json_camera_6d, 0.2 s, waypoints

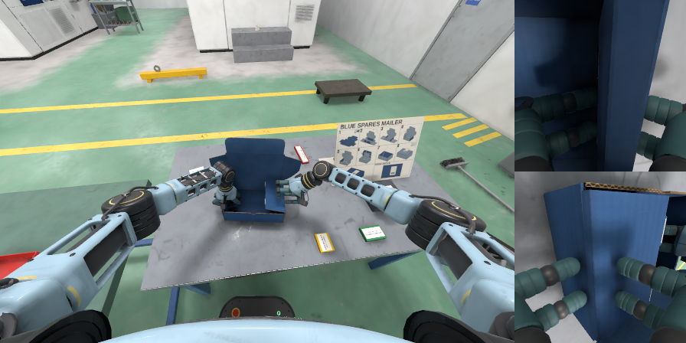R 97 109 728, -64 49 59, -77 -44 -46, 31, tips 19 -25 111, 19 22 111, -19 21 110, -19 -21 111. L -132 152 792, -4 68 74, -100 -4 -1, 4, tips 19 13 107, 19 -7 108, -19 -8 108, -19 12 108. Base. Head 0 50. Camera 706, 0 -64 -77
{"right": {"position": [0.097, 0.109, 0.728], "rotation": [-0.037, 0.748, -0.663, -0.769, -0.445, -0.459], "gripper": 0.031, "thumb": [0.019, -0.025, 0.111], "index": [0.019, 0.022, 0.111], "middle": [-0.019, 0.021, 0.110], "ring": [-0.019, -0.021, 0.111]}, "left": {"position": [-0.132, 0.152, 0.792], "rotation": [-0.023, 0.736, -0.677, -0.999, -0.043, -0.013], "gripper": 0.004, "thumb": [0.019, 0.013, 0.107], "index": [0.019, -0.007, 0.108], "middle": [-0.019, -0.008, 0.108], "ring": [-0.019, 0.012, 0.108]}, "base": [0.000, 0.000, 0.000], "head": [0.001, 0.872]}

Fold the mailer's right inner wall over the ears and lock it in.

{"right": {"position": [0.093, 0.122, 0.742], "rotation": [-0.037, 0.729, -0.684, -0.885, -0.342, -0.317], "gripper": 0.041, "thumb": [0.019, -0.029, 0.113], "index": [0.019, 0.033, 0.113], "middle": [-0.019, 0.036, 0.113], "ring": [-0.019, -0.030, 0.113]}, "left": {"position": [-0.135, 0.160, 0.798], "rotation": [-0.026, 0.715, -0.698, -0.998, -0.053, -0.017], "gripper": 0.000, "thumb": [0.019, 0.006, 0.102], "index": [0.019, 0.004, 0.098], "middle": [-0.019, 0.004, 0.098], "ring": [-0.019, 0.002, 0.099]}, "base": [-0.001, 0.000, 0.000], "head": [0.002, 0.872]}
